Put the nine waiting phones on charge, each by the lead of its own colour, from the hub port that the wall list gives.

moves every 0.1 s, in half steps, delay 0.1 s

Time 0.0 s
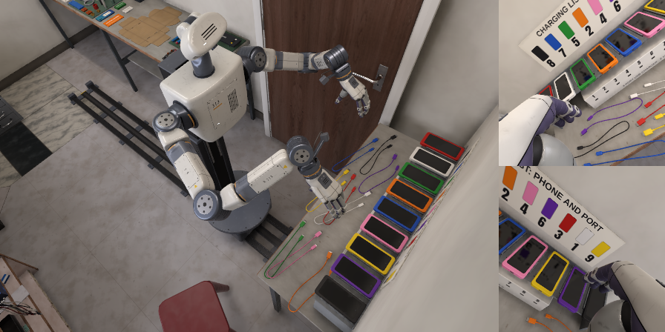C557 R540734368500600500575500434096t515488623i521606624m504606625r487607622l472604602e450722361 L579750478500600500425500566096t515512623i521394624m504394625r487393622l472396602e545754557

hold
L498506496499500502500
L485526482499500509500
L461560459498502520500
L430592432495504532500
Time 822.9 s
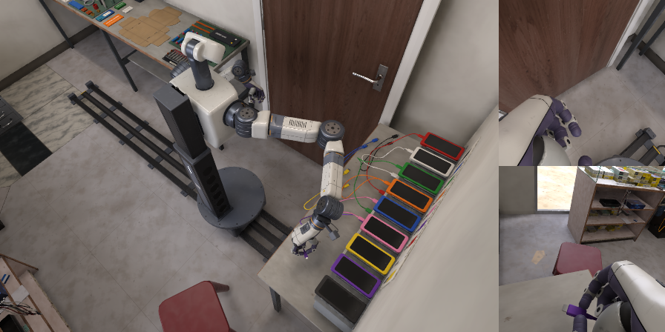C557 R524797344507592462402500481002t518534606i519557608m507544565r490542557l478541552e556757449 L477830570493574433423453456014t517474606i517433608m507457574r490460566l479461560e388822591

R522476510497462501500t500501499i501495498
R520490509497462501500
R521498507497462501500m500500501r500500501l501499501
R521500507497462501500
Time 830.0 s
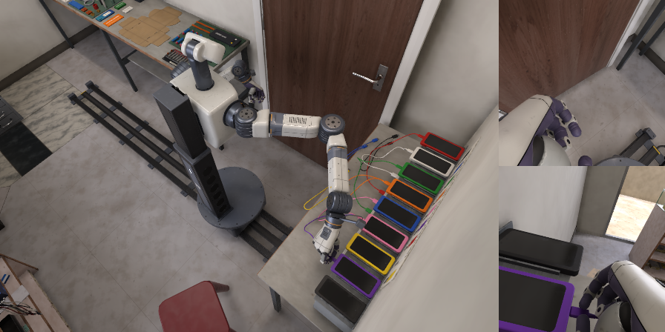C557 R547797338522590463424492435001t515536606i518558609m507545563r490543556l478542551e558754455 L477830570493574433423453456014t517474606i517433608m507457574r490460566l479461560e388823591

Rt500495500i499506500
R498500499t502492500i499508499m500499505r500498504l501498503
R494498506i499505499m500500506r500499503l500499503
R489494512t502497500i500502499m500500506r500498507l501498505
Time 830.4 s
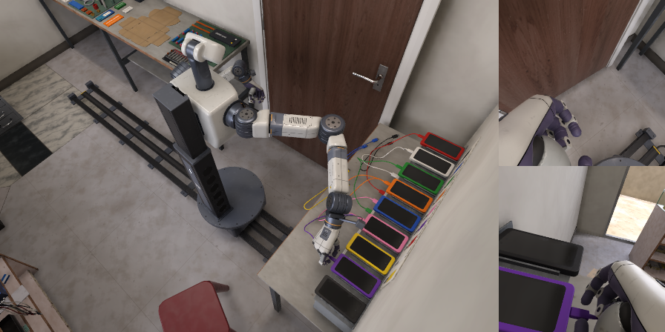C557 R547797337522590463424492435011t515529606i518565608m507544566r490542558l478541553e558754455 L477830570493574433423453456014t517474606i517433608m507457574r490460566l479461560e388823591

R479490520m500500506r500500504e503482515
R475488523t501501501r500500504l500500502
R484492516m499499504r500500502l500500502
R494498506r500500502
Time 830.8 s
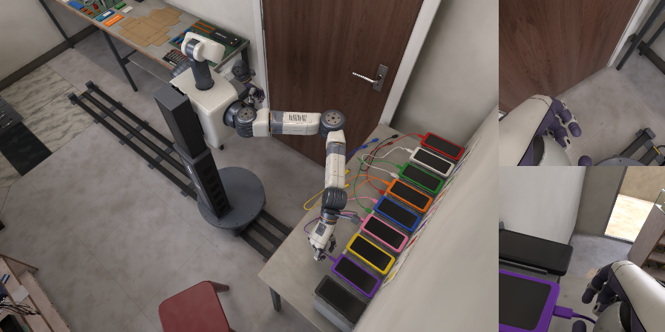C557 R543795341522590463425492435012t517528606i518566608m507544573r490541563l478540557e558751458 L477830570493574433423453456014t517474606i517433608m507457574r490460566l479461560e388822591

hold
Rr500500502l501500501
R500498500r500499501l501500501
R499490502r500499501e500488500 L500490500e501492503
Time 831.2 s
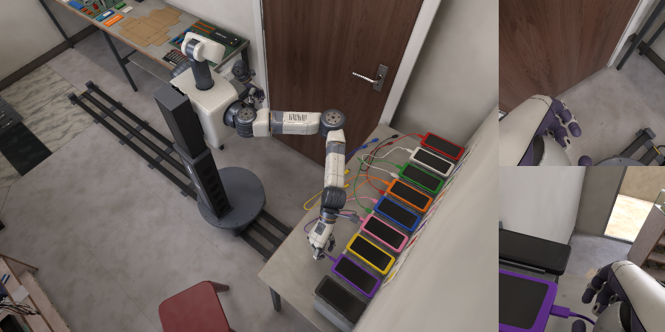C557 R543795342522590463425492435011t517529607i518566608m506544574r490541566l479539559e558751459 L477830570493574433423453456014t517474606i517433608m507457574r490460566l479461560e388823591

R500474500l500500501e500470500 L500474500e501476503
R500458500e500458500 L500458500e502462501
R498450499e500456500 L500450500e502456501
R500452500e500456500 L500450500e502454501
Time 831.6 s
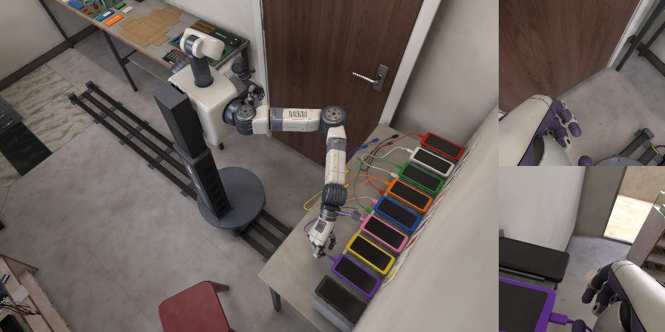C557 R543787342522590463424492435011t517529607i518566608m506544574r490540566l479539559e558744459 L477822570493574433423453456014t517474606i517433608m507457574r490460566l479461560e389816592

R500462500e501458498 L500462500e497456498
R500478500e501470498 L500478500e495470497
Re500488500
hold
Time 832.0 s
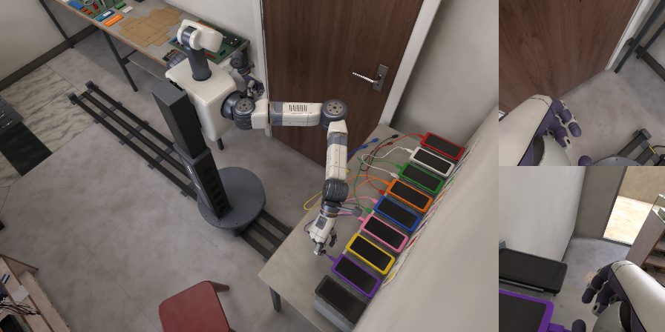C557 R542782342522590463425492435011t517529607i518566608m506544574r490540566l479539559e558738459 L477817570493574433423453456014t517474606i517433608m507457574r490460566l479461560e388810592

hold
hold
hold
B499505495
B498518483
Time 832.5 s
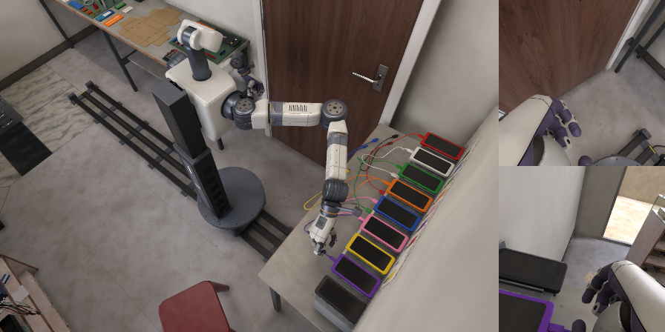C557 R542782342522590463424492435011t517529607i518566608m506544574r490540566l479539559e558738459 L477817570493574433423453456014t517474606i517433608m507457574r490460566l479461560e388810592

B497533469
B495540462
B494536466
B496521480
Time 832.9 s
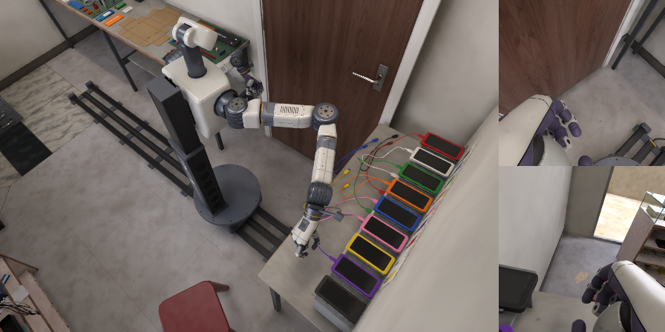C557 R522782340519590461420492441011t517529607i518566608m506544574r490540566l479539559e546738456 L474817573488574434420453462014t517474606i517433608m507457574r490460566l479461560e387810601

hold
hold
hold
hold
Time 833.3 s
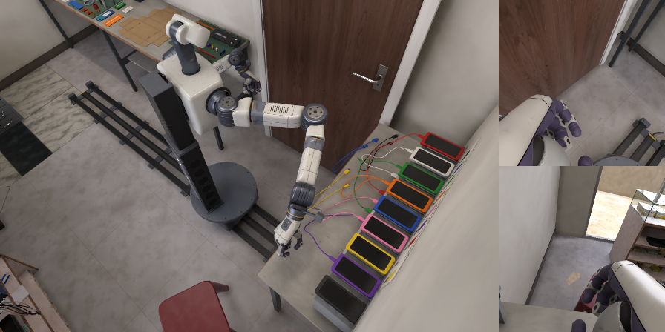C557 R512782340518590461418492444011t517529607i518566608m506544574r490540566l479539559e540737455 L473817574486574434419453465014t517474606i517433608m507457574r490460566l479461560e386810606

hold
hold
R503502499
hold
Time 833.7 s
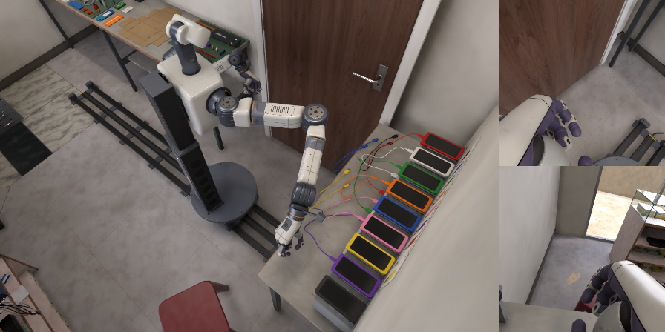C557 R512781340518590461418492444011t517529607i518566608m506544574r490540566l479539559e541738455 L472817574486574434419453465014t517474606i517433608m507457574r490460566l479461560e386810605

hold
hold
hold
R512492500497500498500
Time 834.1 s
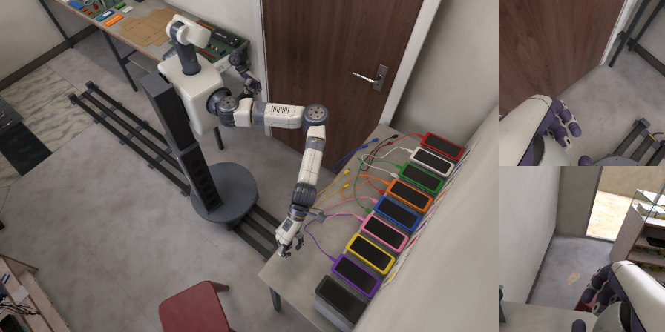C557 R512782340518590461418492444011t517529607i518566608m506544574r490540566l479539559e541738455 L472817574486574434419453465014t517474606i517433608m507457574r490460566l479461560e386810605

R537476500492498493500e503510518
R575456506486494488500e505524531
R614440519483488481500e506538550
R654430540480482475500e504548565
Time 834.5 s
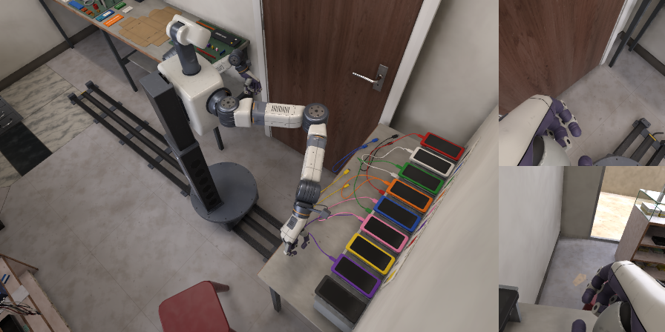C557 R520777340523587456418493443011t517529607i518566608m506544574r490540566l479539559e541740458 L472817574486574435419453465014t517474606i517433608m507457574r490460566l479461560e387810606

R693430569480474470500e499564578
R722450611487466467500e490582586
R742478662495456469500e477596593
R746516718504444477500e462606598
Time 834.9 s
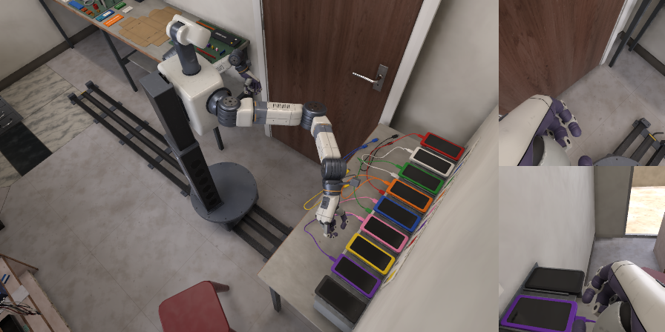C557 R558763354547574452429500430011t517529607i518566608m506544574r490540566l479539560e541753473 L472817574486574434419453465014t517474606i517433608m507457574r490460566l479461560e386810605

R728548762509434492500e449606593
R686558782506426506500e440598581
R638556782500422516500e439582566
R595552769494420522500e442566557
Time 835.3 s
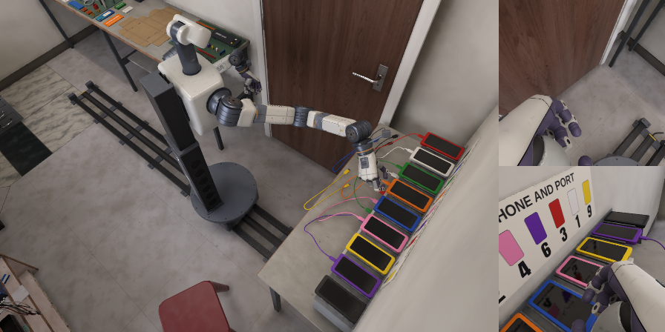C557 R609772414567572485472507404011t517529607i518566608m506544574r490540566l479539560e528778495 L473817574486574434419453465014t517474606i517433608m507457574r490460566l479461560e386810605

R561554756491422525500e444554549
R530558736489428524500e447548541
R507558709490436522500e452540532
R492554675494446519500e459532527
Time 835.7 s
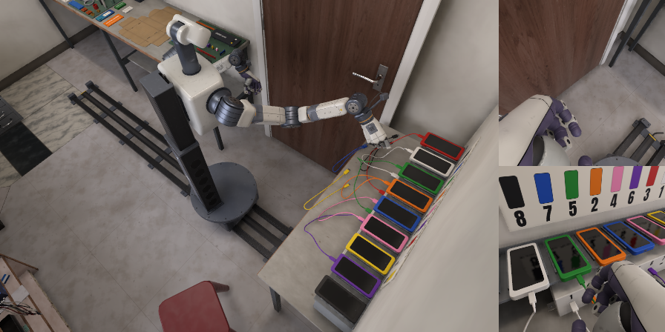C557 R619782461556582510518500402011t517529607i518566608m506544574r490540566l479539560e519786503 L473817574486574434419453465014t517474606i517433608m507457574r490460566l479461560e386810605

R484544636496458516500e467522521
R486530589496472511500e479514513
R493514544499484506500e490506506
R497506514
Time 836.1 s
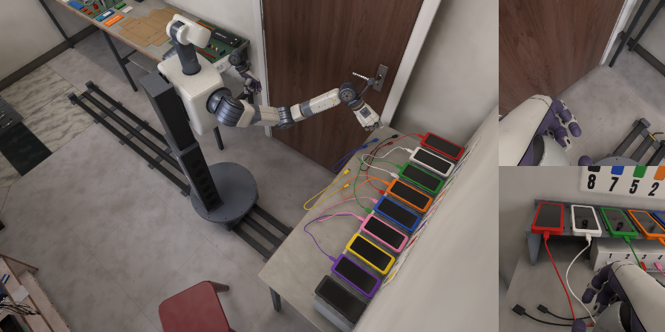C557 R615793493540589521548500412011t517529607i518566608m506544574r490540566l479539560e511792507 L473817574486574434419453465014t517474606i517433608m507457574r490460566l479461560e386810605

hold
hold
hold
hold
hold
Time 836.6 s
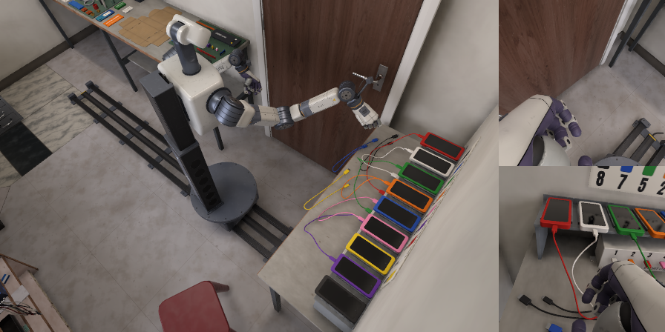C557 R615793493539589523549500413011t517529607i518566608m506544574r490540566l479539560e511792507 L473817574486574434419453465014t517474606i517433608m507457574r490460566l479461560e386810605

R503498499
hold
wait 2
R505536503t500497500i499503500e496524467
R512574507498500499500e493542436
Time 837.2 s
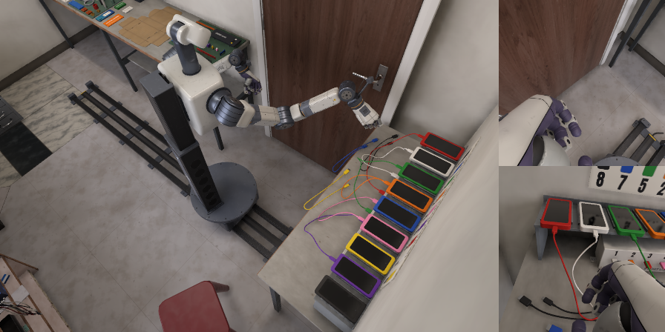C557 R615793493539589523549500413011t517529607i518566608m506544574r490540566l479539560e512792507 L473817574486574434419453465014t517474606i517433608m507457574r490460566l479461560e386810605

R517600507t500497500e491544423
R517602510e494534423
R513588510e498522432
R510570506e500514456
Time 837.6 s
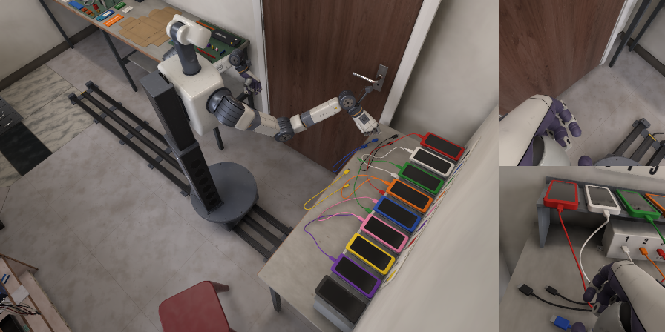C557 R619811495540589521549499413016t517526607i517569608m506544574r490540566l479539560e511800493 L473817574486574434419453465014t517474606i517433608m507457574r490460566l479461560e386810605

R507540504e499506481
hold
hold
R498500499
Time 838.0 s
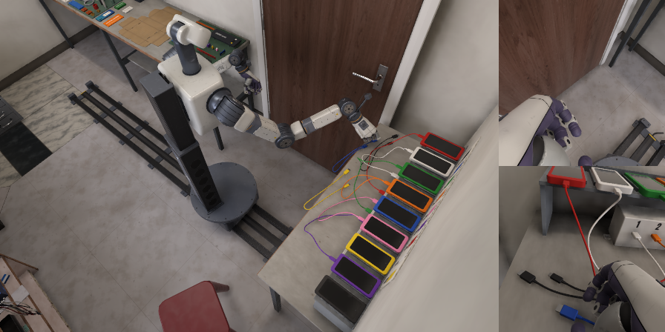C557 R620820496540589522549500413016t517525607i517569608m506544574r490540566l479539560e510801487 L473817574486574434419453465014t517474606i517433608m507457574r490460566l479461560e386810605

R501504498
R515526495500504500500
R527548490500506500500
R526554492500506500500
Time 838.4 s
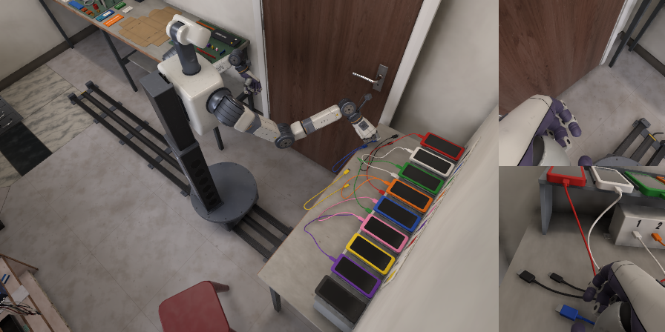C557 R621822496540589521548500412016t517525607i517569608m506544574r490540566l479539560e511801487 L472817574486574434419453465014t517474606i517433608m507457574r490460566l479461560e386810605

R516546493
R506534497500502500500
R501524498
R500512500
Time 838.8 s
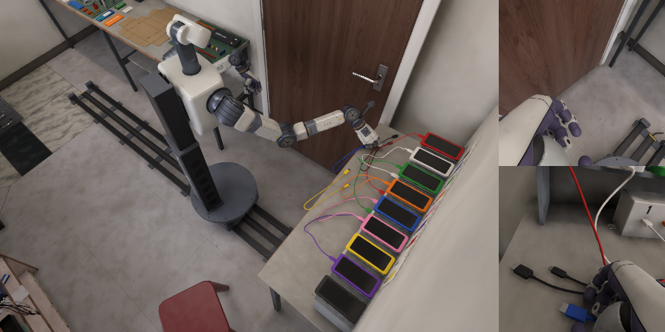C557 R625832494540589520545500411016t517525607i517569608m506544574r490540566l479539560e513799487 L473817574486574434419453465014t517474606i517433608m507457574r490460566l479461560e386810605

R500506500
hold
Ri500499500
hold
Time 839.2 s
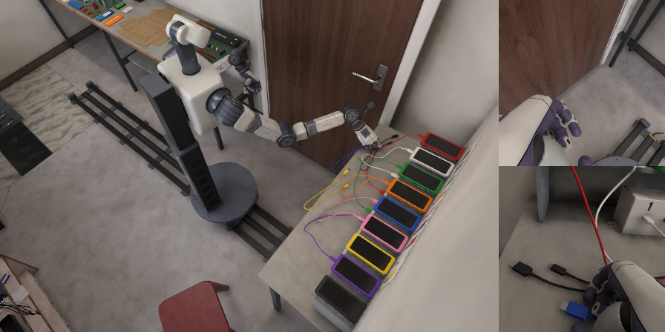C557 R625833494541589520545500411016t517525606i517569608m506544574r490540566l479539560e513799487 L472817574486574434419454465014t517474606i517433608m507457574r490460566l479461560e386810605

hold
Rt500505500i501495500
hold
Ri501495500
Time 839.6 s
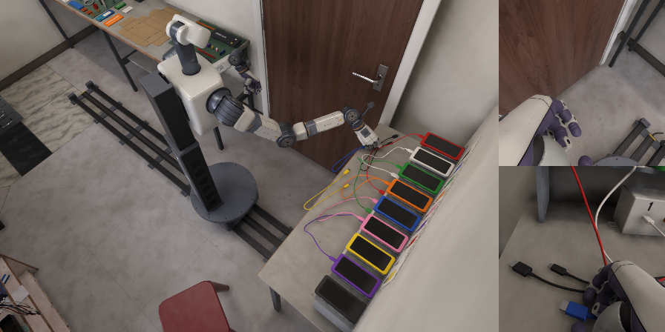C557 R625833494541589520545500411013t518527606i518567608m506544574r490540566l479539560e513799487 L472817574486574434419453465014t517474606i517433608m507457574r490460566l479461560e386810605

Ri500495500
Ri500495500
Rt499502500i500495500
Rt500503500i501495500
